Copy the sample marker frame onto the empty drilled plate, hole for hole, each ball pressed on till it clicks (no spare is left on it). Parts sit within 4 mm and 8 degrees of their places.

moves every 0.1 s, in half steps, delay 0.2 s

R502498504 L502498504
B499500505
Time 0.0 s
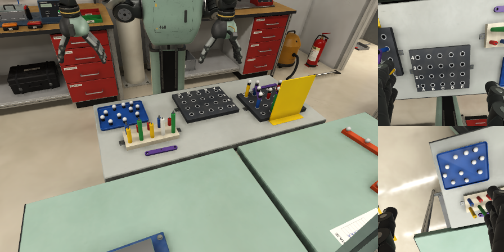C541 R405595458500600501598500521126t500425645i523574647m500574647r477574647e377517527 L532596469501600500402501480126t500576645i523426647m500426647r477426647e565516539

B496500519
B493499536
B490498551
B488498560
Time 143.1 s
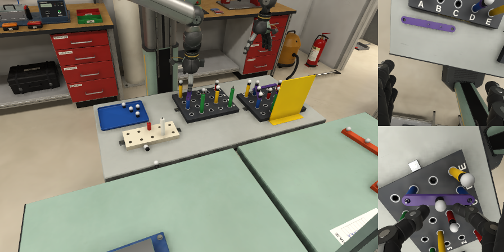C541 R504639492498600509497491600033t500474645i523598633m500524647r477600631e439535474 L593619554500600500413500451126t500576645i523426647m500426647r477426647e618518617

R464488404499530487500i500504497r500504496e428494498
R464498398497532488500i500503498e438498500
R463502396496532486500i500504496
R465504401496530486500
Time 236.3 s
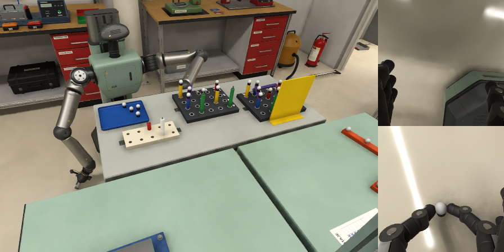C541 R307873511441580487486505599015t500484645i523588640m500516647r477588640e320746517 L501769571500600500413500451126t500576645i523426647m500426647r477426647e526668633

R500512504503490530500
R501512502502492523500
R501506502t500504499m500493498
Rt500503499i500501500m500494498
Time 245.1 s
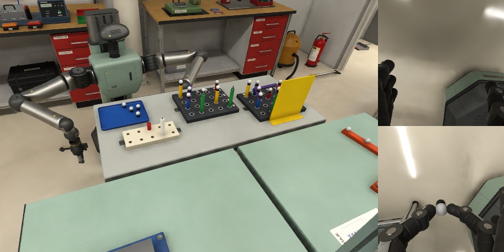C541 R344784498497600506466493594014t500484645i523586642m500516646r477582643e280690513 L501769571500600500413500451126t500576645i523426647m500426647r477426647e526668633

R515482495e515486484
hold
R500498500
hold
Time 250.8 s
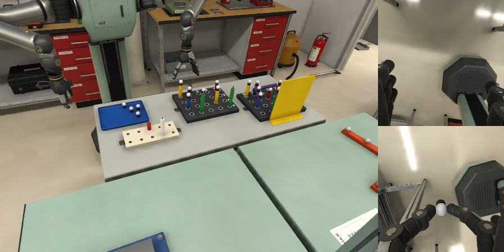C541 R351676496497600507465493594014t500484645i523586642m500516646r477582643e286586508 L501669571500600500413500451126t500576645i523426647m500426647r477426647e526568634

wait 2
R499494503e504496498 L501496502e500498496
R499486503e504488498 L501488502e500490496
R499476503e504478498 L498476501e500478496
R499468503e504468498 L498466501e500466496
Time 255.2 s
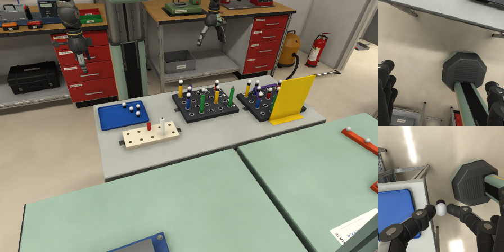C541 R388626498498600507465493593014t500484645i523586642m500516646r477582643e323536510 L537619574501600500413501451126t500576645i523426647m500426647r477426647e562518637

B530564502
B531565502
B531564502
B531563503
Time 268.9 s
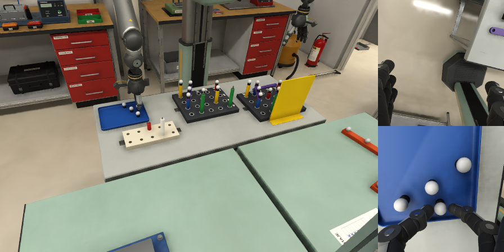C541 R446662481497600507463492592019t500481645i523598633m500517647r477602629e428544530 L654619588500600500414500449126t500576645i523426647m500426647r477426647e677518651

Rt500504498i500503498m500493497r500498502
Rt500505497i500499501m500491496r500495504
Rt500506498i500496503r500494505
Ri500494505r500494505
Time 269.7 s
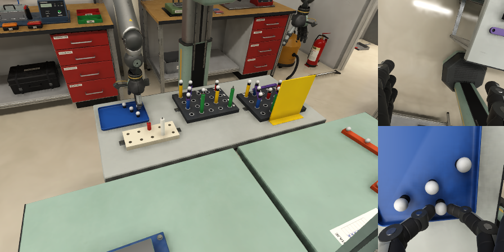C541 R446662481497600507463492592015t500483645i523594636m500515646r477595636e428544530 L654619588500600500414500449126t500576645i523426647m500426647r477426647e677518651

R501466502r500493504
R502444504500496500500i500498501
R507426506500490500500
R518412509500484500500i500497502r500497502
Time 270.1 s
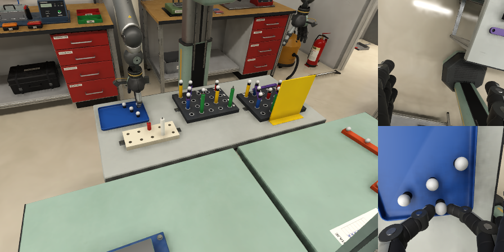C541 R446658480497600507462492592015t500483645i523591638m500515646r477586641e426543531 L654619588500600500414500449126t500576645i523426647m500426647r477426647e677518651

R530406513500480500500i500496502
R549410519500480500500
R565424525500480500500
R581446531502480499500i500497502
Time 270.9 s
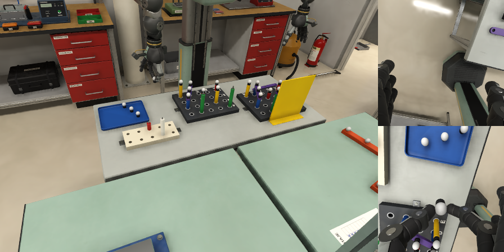C541 R468629489495600505438493578014t500483645i523584643m500515646r477583643e423537535 L654619588500600500414500449126t500576645i523426647m500426647r477426647e677518651

R597512539500480500500i500501499e547500450
R597514539502478499500
R597514539502480499500
R598516541501480497500i500499500e573494444
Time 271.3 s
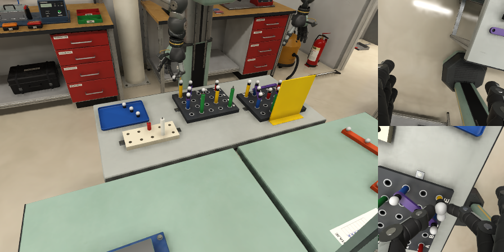C541 R492631497494600505425492566014t500483645i523584643m500515646r477583643e434538523 L654619588500600500414500449126t500576645i523426647m500426647r477426647e677518651

R600514540499478498500e586476443 Le500500496
R596512537500480500500e594478446
R595514540502480499500e597490453
R595514540501480497500
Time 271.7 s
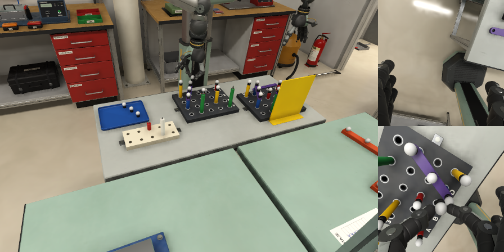C541 R511635504493600504417493555014t500483645i523583643m500515646r477583643e447536514 L654619588500600500414500449126t500576645i523426647m500426647r477426647e677518651

R597514539499480498500
R595514540500480500500
R597512539502478499500e613500478
R598514541502478499500e619492487
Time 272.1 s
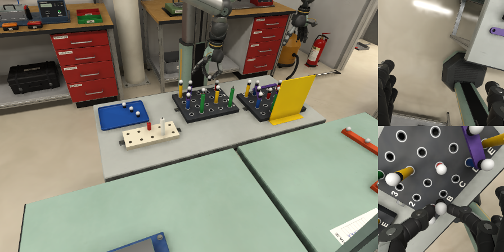C541 R532638512493600503409492542014t500483645i523583643m500515646r477583643e468536505 L654619588500600500414500449126t500576645i523426647m500426647r477426647e677518651

R595514538499480498500e614496494
R593514539499480498500
R595514540499478498500
R593512539499480498500
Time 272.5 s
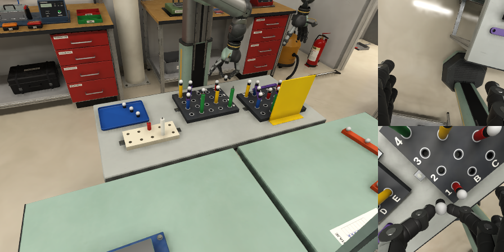C541 R554642520492600502404492526014t500483645i523583643m500515646r477583643e493536502 L654620588500600500414500449126t500576645i523426647m500426647r477426647e677518651

R592514537500480500500
R594514536500480500500
R594514536499480498500
R593514539501478497500
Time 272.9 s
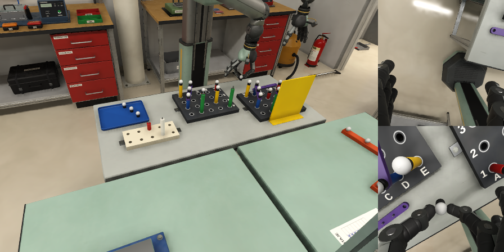C541 R575645527492600501401492511014t500483645i523583643m500515646r477583643e516539506 L654619588500600500414500449126t500576645i523426647m500426647r477426647e677518651

R590516538501480497500
R591518535499480498500
R589522536499478498500
R577524533499478498500
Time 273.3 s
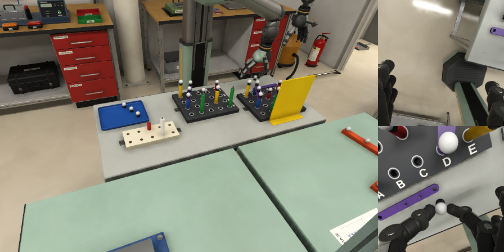C541 R596649535492600500400492495014t500483645i523583643m500515646r477583643e536543515 L654620588500600500414500449126t500576645i523426647m500426647r477426647e677518651

R559524523499480498500
R535522513499484498500
R517518508499488498500
R503510503
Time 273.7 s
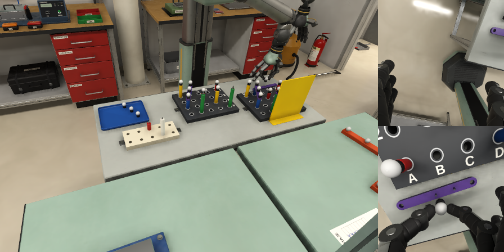C541 R612654541493600499402493480014t500483645i523583643m500515646r477583643e553547528 L654620588500600500414500449126t500576645i523426647m500426647r477426647e677518651

R498502501500498500500
hold
hold
hold
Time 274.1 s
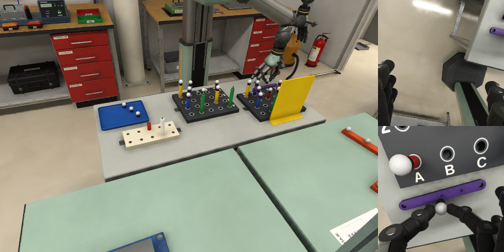C541 R614656541493600499403492476014t500483645i523583643m500515646r477583643e555549532 L654619588500600500414500449126t500576645i523426647m500426647r477426647e677518651

hold
R494498501
R491498500
hold
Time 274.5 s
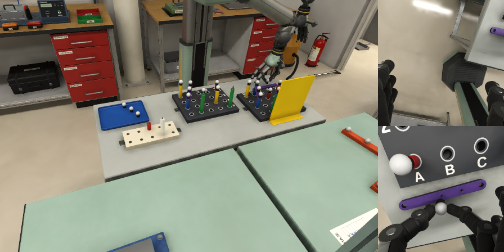C541 R614656542493600499403492476014t500483645i523583643m500515646r477583643e555549532 L654620588500600500414500449126t500576645i523426647m500426647r477426647e677518651

hold
hold
R497500497
R495504494
R496506495
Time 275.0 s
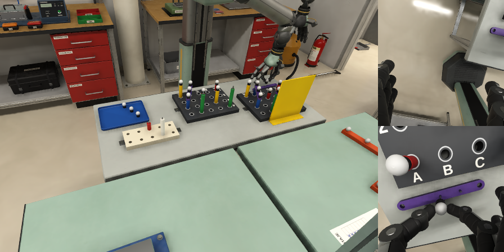C541 R613656541493600499403492476014t500483645i523583643m500515646r477583643e555548531 L654620588500600500414500449126t500576645i523426647m500426647r477426647e677518651

R496508500
R496510502
R496512502
R496514502
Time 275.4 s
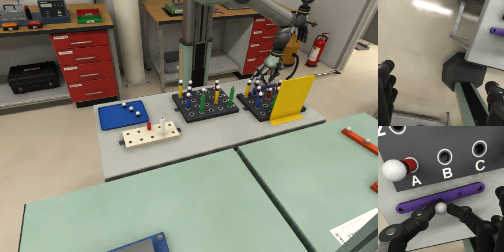C541 R613658540493600499403492476014t500483645i523583643m500515646r477583643e555549531 L654620588500600500414500449126t500576645i523426647m500426647r477426647e677518651

R498514501
R497508499
hold
hold
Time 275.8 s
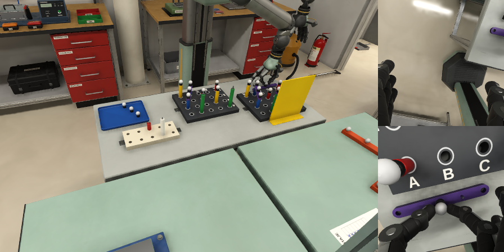C541 R613661541493600499403492476014t500483645i523583643m500515646r477583643e555551532 L654620588500600500414500449126t500576645i523426647m500426647r477426647e677518651

Rt500512495i500502499m500482493r500502499
Rt500521490m500469484
Rt500528485i500500501m500460475r500500499
Ri500497502m500461476r500497501
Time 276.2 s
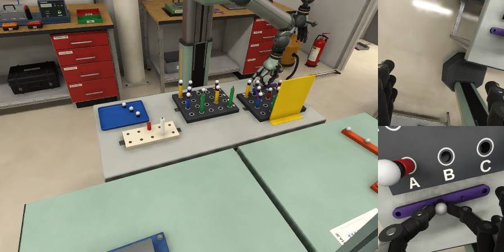C541 R613661540493600499403493476014t500484645i523583643m500515646r477583643e555552532 L654620588500600500414500449126t500576645i523426647m500426647r477426647e677518651

Rt500526486i500495502r500496502
Ri500498501m500462477r500496502
Rt500525487i500498501
Ri500498501
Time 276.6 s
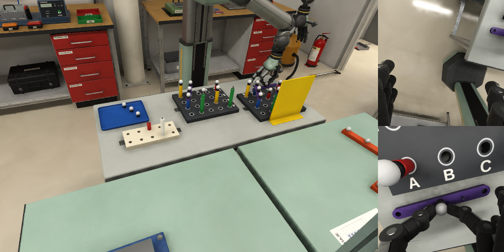C541 R613661540493600499403493476012t500485644i523581644m500515646r477581643e555552532 L654620588500600500414500449126t500576645i523426647m500426647r477426647e677518651

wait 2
R496510500
R496520500
R496526500
R496528500
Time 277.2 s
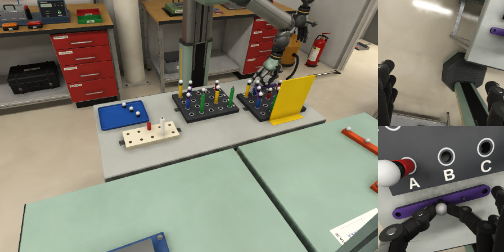C541 R613662540493600499403493476012t500485644i523578645m500515646r477579644e555552532 L654619588500600500414500449126t500576645i523426647m500426647r477426647e677518651

R493528499t500526486i500499500m500459475r500499501
R493526499t500529484m500455470
R493512499t500531481m500452466
R493498499t500532480m500451464
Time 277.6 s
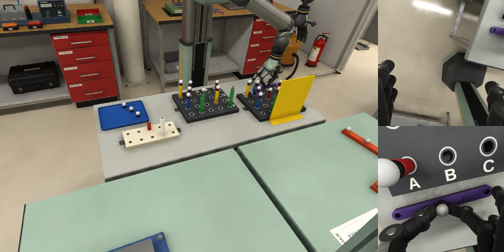C541 R613662541493600498403493476011t500487643i523578645m500516645r477579645e556553533 L654619588500600500414500449126t500576645i523426647m500426647r477426647e677518651

R493488499
R493480499
R495474503
R497476503
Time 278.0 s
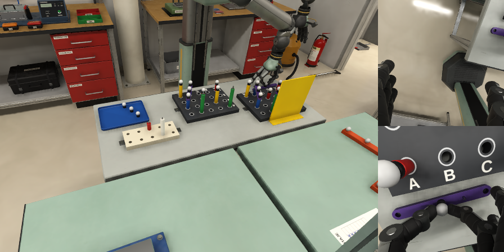C541 R613662540492600499403492476011t500486643i523577645m500515645r477578645e555552532 L654620588500600500414500449126t500576645i523426647m500426647r477426647e677518651

R497486503
hold
R497498499
hold
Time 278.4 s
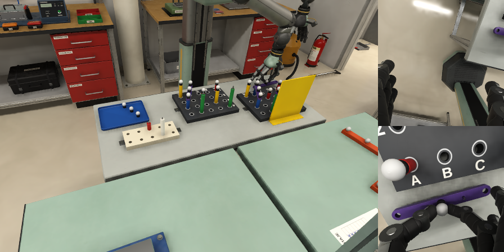C541 R613658541493600499403493476011t500486643i523577645m500515645r477578645e555549531 L654619588500600500414500449126t500576645i523426647m500426647r477426647e677518651

hold
R496484502t500532480m500452465
R496470502
R498462501
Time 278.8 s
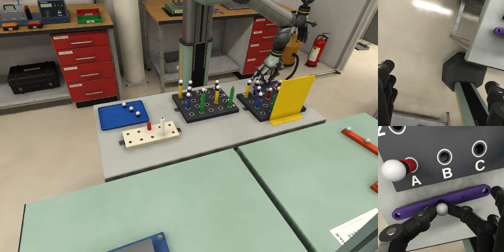C541 R613658540493600499403492476011t500486643i523577645m500515645r477578645e555549531 L654620588500600500414500449126t500576645i523426647m500426647r477426647e677518651

R496460500
R491458495500508500500
R487460491500518500500
R480464485500528500500
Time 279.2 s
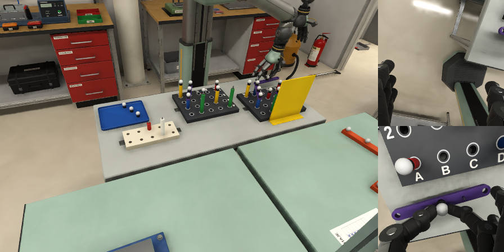C541 R613649540493600499403493476011t500486643i523577645m500515645r477578645e553543528 L654619588500600500414500449126t500576645i523426647m500426647r477426647e677518651

R474468481500534500500e477478478
R471474480500536500500e479476479
R470476479500536500500e478478477
R468478478502536499500e474476477 Le501504497
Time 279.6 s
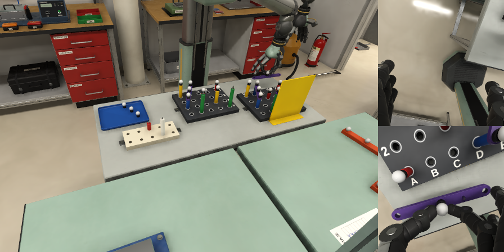C541 R609643537493600500400493495011t500486643i523577645m500515645r477578645e549540524 L654620588500600500414500449126t500576645i523426647m500426647r477426647e677518651

R468480478503536501500e472484478
R467482476501538502500t500531481m500452466e472490478
R465486477500536500500e468488479 Le498498492
R467482476500536500500e468482478
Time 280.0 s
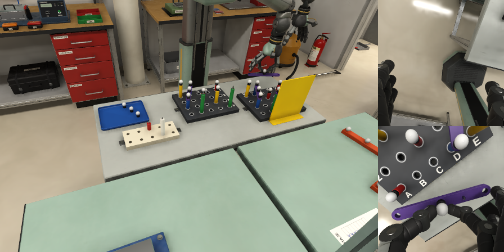C541 R603638532493600502403493522011t500486643i523577645m500515645r477578645e542535518 L654619588500600500414500449126t500576645i523426647m500426647r477426647e677518651

R467484476500536500500e469486481
R465486477500536500500e467492482
R466484474500536500500t500530482m500453467e461498478
R466488474503536501500e462504480
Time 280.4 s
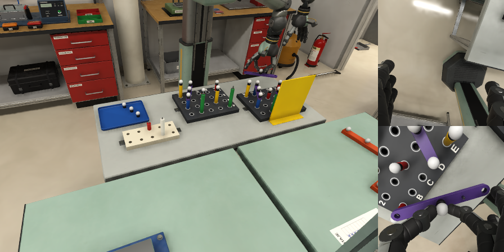C541 R596636527494600504413493548011t500486643i523577645m500515645r477578645e535532514 L654620588500600500414500449126t500576645i523426647m500426647r477426647e677518651

R466488474501536502500e466500483
R467486476500536500500t500529483m500454468e467488486
R467488476500536500500e465482486
R465488477500534500500e465488487
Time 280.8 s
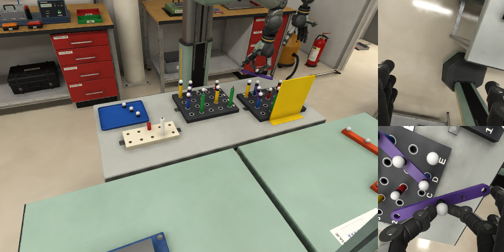C541 R589633522495600505429492570011t500486643i523577645m500515645r477578645e526532509 L654619588500600500414500449126t500576645i523426647m500426647r477426647e677518651

R464488475500536500500e464496488
R466488474500536500500
R466488474500534500500
R464488475500536500500
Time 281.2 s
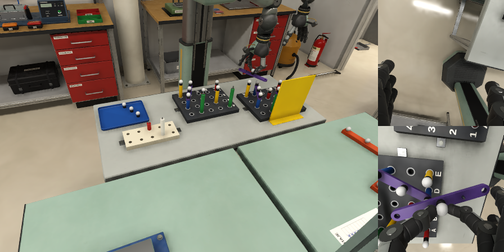C541 R582630516497600506451493587012t500486643i523577645m500515645r477578645e517529506 L654620588500600500414500449126t500576645i523426647m500426647r477426647e677518651

R465490477500536500500
R467490476500536500500
R466488474500536500500
R464488475500536500500
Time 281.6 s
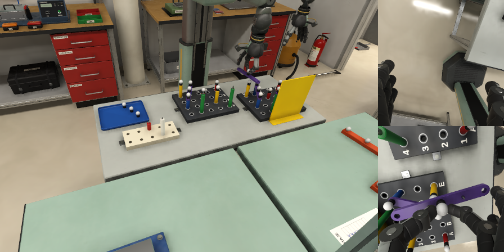C541 R575628511499600507476493597012t500486643i523577645m500516645r477578645e508529504 L654619588500600500414500449126t500576645i523426647m500426647r477426647e677519652

R464488475500536500500e468486497
R464488475500536500500e469474499
R467488476500536500500e469482499
R467488476500536500500
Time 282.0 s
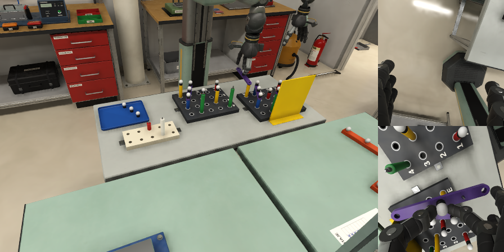C541 R567626504501600507507493600012t500486643i523577645m500516645r477578645e497526503 L654619588500600500414500449126t500576645i523426647m500426647r477426647e677518651

R467488476500536500500
R467488476500536500500
R467490476500534500500
R464490475500536500500
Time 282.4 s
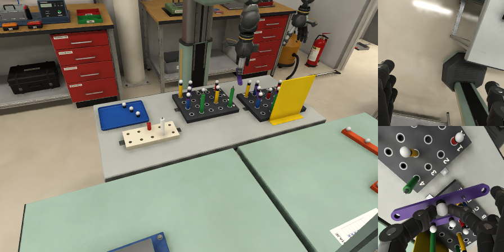C541 R561624499502600506531494595012t500486643i523577645m500515645r477578645e491526502 L654619588500600500414500449126t500576645i523426647m500426647r477426647e677518651

R468490478500534500500
R479492488500520500500
R492496497
hold
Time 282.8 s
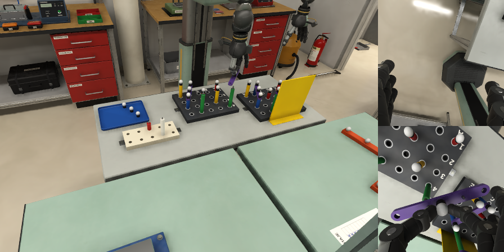C541 R554622494504600505555494583012t500486643i523577645m500515645r477578645e483527503 L654619588500600500414500449126t500576645i523426647m500426647r477426647e677518651

R501498502500500500500
hold
R489496494500512500500
R475494483500526500500
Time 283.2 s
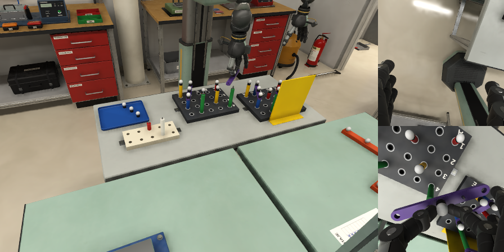C541 R554622493504600505557494582012t500486643i523577645m500515645r477578645e482527503 L654619588500600500414500449126t500576645i523426647m500426647r477426647e677518651

R465492477500534500500
R464492475500536500500
R464494475500536500500e476492505
R464496475500536500500e478482506
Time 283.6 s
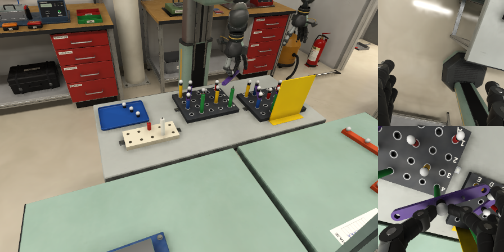C541 R549621489505600504572494569012t500486643i523577645m500515645r477578645e476527504 L654619588500600500414500449126t500576645i523426647m500426647r477426647e677518651

R467496476500536500500e478486506
R467500476500536500500e480500505
R467508476500536500500e484510503
R468514478500536500500e486514502
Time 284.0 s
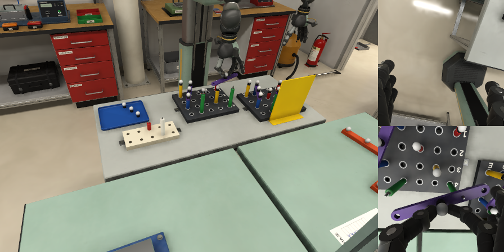C541 R542620484506600503586493550012t500486643i523577645m500516645r477578645e472525505 L654619588500600500414500449126t500576645i523426647m500426647r477426647e677518651

R475520485500532500500e487512501
R486522493500526500500
R495514498500516500500
hold
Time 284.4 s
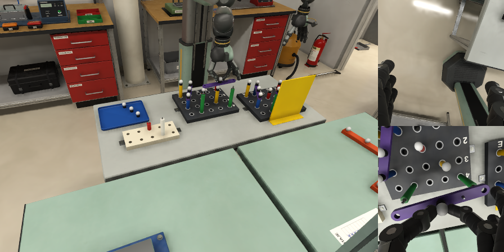C541 R536624479506600501596494525012t500486643i523577645m500515645r477578645e468527506 L654619588500600500414500449126t500576645i523426647m500426647r477426647e677518651

hold
hold
hold
hold
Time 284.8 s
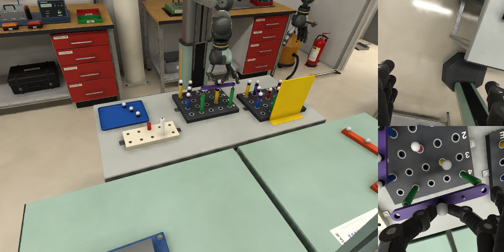C541 R536626479506600501598494518012t500486643i523577645m500516645r477578645e467528506 L654619588500600500414500449126t500576645i523426647m500426647r477426647e677518651

hold
R502498504
hold
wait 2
R500500504498500496500
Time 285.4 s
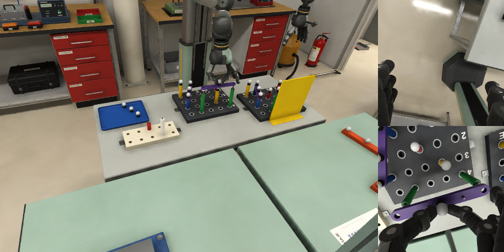C541 R536626479506600501598494519012t500486643i523577645m500516645r477578645e468528506 L654619588500600500414500449126t500576645i523426647m500426647r477426647e677518651

R502502508497500493500
R501504506
R499506503
R498510501
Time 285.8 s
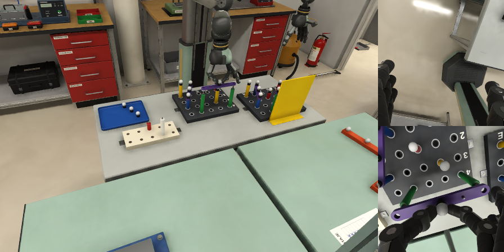C541 R537626480509600500598491519012t500486643i523577645m500516645r477578645e466529506 L654619588500600500414500449126t500576645i523426647m500426647r477426647e677518651

R498512501
R499512503
R499514503
R499514503
